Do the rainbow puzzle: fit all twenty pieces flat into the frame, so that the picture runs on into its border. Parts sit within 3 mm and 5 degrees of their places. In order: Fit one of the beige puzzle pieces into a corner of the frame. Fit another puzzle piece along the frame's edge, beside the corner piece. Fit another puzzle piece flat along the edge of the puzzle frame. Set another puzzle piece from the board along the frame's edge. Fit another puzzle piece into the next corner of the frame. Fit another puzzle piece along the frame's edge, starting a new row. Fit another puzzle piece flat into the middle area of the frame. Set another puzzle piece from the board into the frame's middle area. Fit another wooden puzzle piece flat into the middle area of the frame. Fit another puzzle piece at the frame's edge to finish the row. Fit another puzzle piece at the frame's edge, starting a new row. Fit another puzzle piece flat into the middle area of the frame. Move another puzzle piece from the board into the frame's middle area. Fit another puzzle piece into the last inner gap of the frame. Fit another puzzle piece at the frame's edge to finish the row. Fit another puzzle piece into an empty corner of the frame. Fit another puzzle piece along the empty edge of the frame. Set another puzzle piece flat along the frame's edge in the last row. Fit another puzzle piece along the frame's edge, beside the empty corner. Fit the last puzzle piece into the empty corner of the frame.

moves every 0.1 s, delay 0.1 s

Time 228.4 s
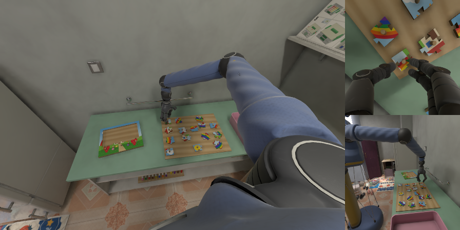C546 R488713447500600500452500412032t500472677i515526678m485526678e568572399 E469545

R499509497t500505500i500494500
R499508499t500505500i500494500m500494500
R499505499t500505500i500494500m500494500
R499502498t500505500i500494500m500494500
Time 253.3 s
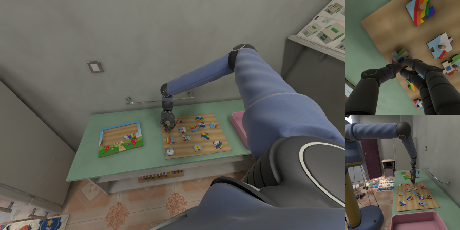C546 R488711420499600500591501458000t500488676i515512679m485504676e576562398 E469545

R451490489500520499500e459505507
R445497488500524499500e453509506
R444498488500526500500
R446498487500527500500
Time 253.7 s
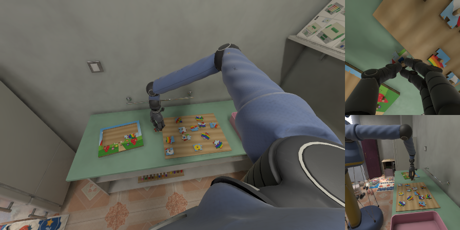C546 R464708415500600500569500428000t500488676i515512679m485504676e556565401 E469545

R446499487501527500500
R446498488501527500500
R445498487500528501500e453516496
R445498487500528501500e453516494
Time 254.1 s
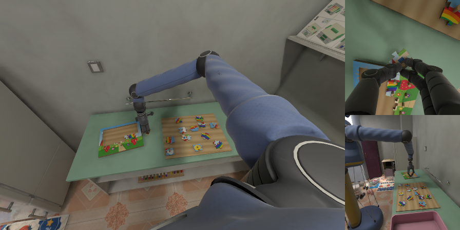C546 R440708409500600500534500406000t500488676i515512679m485504676e536572400 E469545

R445498488501527500500e450515492
R445499487501527500500e449515490
R445498488500528500500
R447498488500527501500
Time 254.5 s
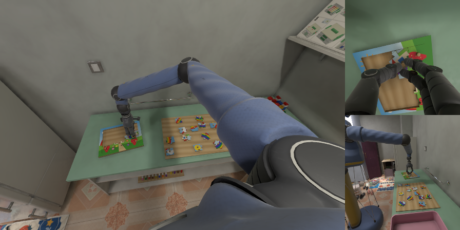C546 R416708405501600500492500400000t500488676i515512679m485504676e514578395 E469545

R452500488501524500500
R459502491501521500500
R468505492501517500500
R480507495501511501500
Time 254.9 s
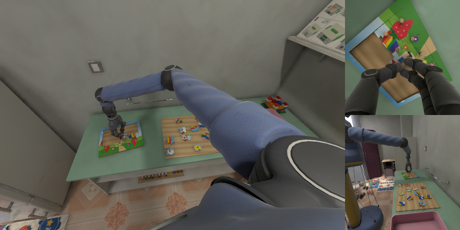C546 R398709401501600500460501408000t500488676i515512679m485504676e497584389 E469545

R491507497500506501500
R498505498
hold
hold
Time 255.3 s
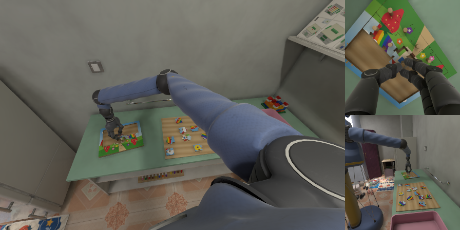C546 R396712400501600500455500411000t500488676i515512679m485504676e495587387 E469545

R500498499501500500500
Rt500507497i500488495
hold
hold
R501503498
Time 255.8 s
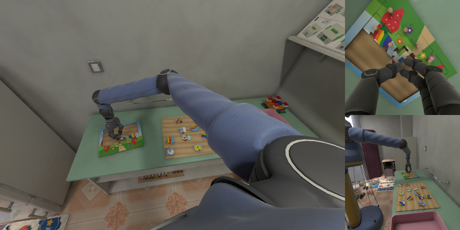C546 R396712400500600501455501411000t500488676i515512679m485504676e495586387 E469545

R503507497
R503508497500499500500
R502507497
R501505498
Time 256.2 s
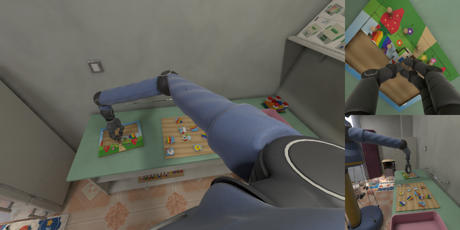C546 R397715400500600500456501410000t500488676i515512679m485504676e496589387 E469545

R500504498
R500503499
R500503499
R500503499
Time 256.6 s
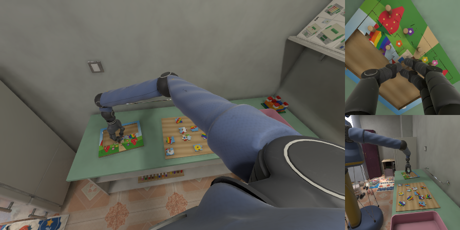C546 R397718400500600500456501410000t500488676i515512679m485504676e496590387 E469545

R500503498
hold
hold
Rt500506497i500492497
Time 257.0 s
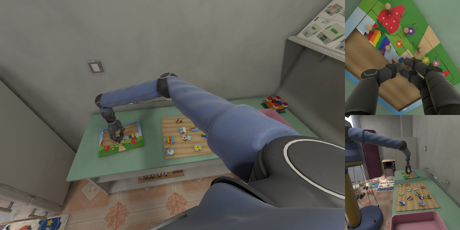C546 R397719400500600500456500410000t500486676i515512678m485504676e495590386 E469545

Rt500502499i500497499
Rt500499500i500501500m500501500
Rt500498500i500502500m500503500
Rt500497500i500504500m500504500
Rt500496500i500505500m500505500
R500500499t500486500i500514500m500516501
Rt500483500i500517500m500517502
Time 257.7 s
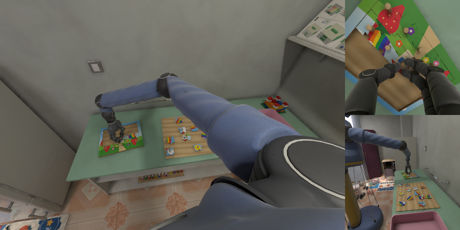C546 R397719400500600500456501410005t500484676i515515678m485508676e495590386 E469545

Rt500482500i500517500m500515502
Rt500488500i500513500
Rt500493500i500509501m500504501
Rt500501501i500500501
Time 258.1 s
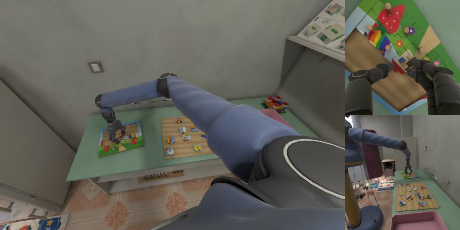C546 R397719400500600500456501410040t500465676i515531677m485523677e495590386 E469545

R500498499m500503501
R501491499t500504501i500497501
R503482499500499500500t500505500i500496500
R513475499500493500500t500502500i500499500m500500499e513481510
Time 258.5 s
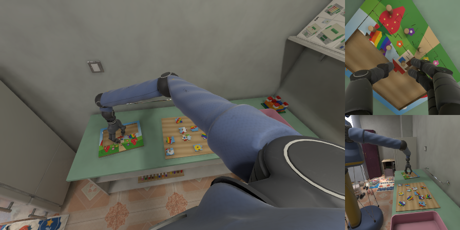C546 R398715400500600500456500410037t500468677i515529678m485526678e497588387 E469545

R526474499500486500500t500505498i500497499m500497499e525479514
R538482500500479500500t500503500i500498500m500501500e535484515
R546492500500473499500t500504499m500499500e540487514
R549498500500469499500t500505499i500496499m500497499e541487513
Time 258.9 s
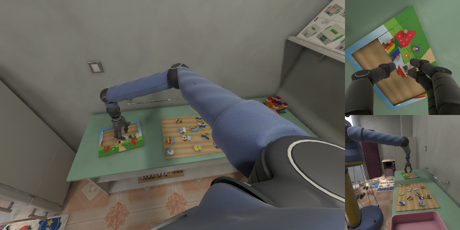C546 R413708400500600501486501401031t500472676i515527678m485525678e512580395 E469545

R549499500500467499500t500500501i500500501m500501500e541487511
R548498500499466499500t500499501e541487509
R548499499499466500500i500501501m500503501e541486508
R549499499500466500500
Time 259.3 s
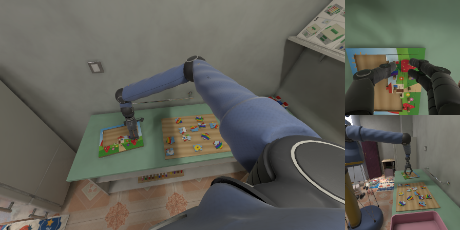C546 R432709400500600501530501405031t500473677i515527678m485525677e526575398 E469545

R550498499500466499500
R549498499500466499500
R548498500500466499500
R549499500499466499500e540486500
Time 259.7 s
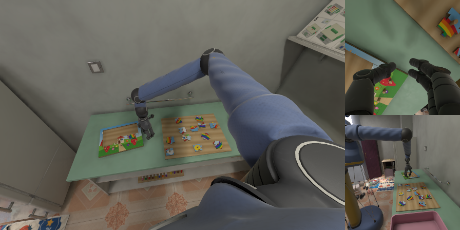C546 R453708401499600501574501433031t500473677i515527678m485526678e545568401 E469545

R549499500499466499500e539484499
R549499499500466500500e540487497
R549499499500466500500e540488496
R549499500500465499500e544497493
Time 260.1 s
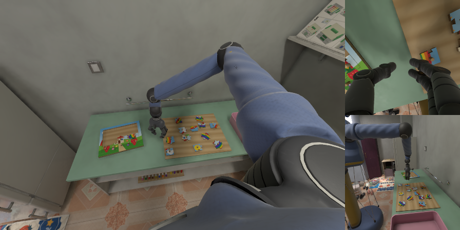C546 R475708401499600500598501479031t500473677i515527678m485526678e563561400 E469545

R549499500500466499500e548504490
R549497500500466499500e546498489
R549500498500466499500e546502487
R548498500500466500500e548504484
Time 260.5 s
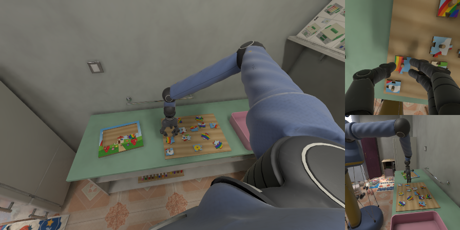C546 R497708401499600500595501531031t500473677i515527678m485526678e583559397 E469545

R549499500500466499500e546502483
R548500499500468499500e542497483
R545501499500471499500e537494484
R537505499500476499500e527499487
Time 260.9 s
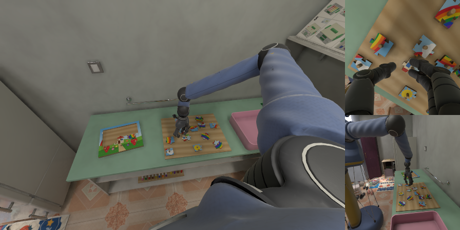C546 R518709402499600500568501573031t500473677i515527678m485526678e604559389 E469545

R526507500500482500500e517500491
R514507500500490500500e507501496
R504506499500495500500e501505499
R500504498
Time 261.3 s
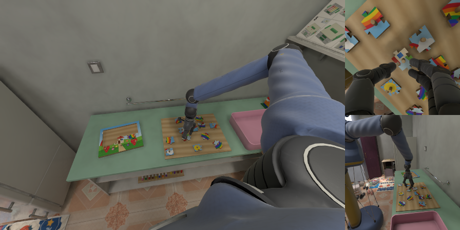C546 R528713402499600499549501587031t500473677i515527678m485526678e612559385 E469545

hold
hold
R500502500t500505500i500495500m500496500
R500506501i500494500m500495500
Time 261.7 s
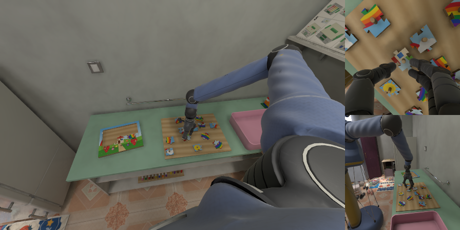C546 R528713402499600499549501587031t500473677i515527678m485526678e612559385 E469545

R500508500t500506500
R500508499t500506500i500494500m500495500
R499505499t500505500i500494500m500495500
R499501499t500505500i500494500
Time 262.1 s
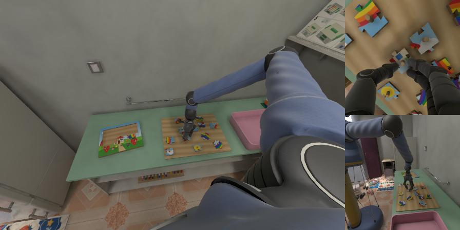C546 R528717403499600499549501587018t500480677i515520678m485521678e611561386 E469545

Rt500505500i500494500m500495500
Rt500505500i500494500m500495500
Rt500505500i500494500m500495500
Rt500503500i500497500m500495500
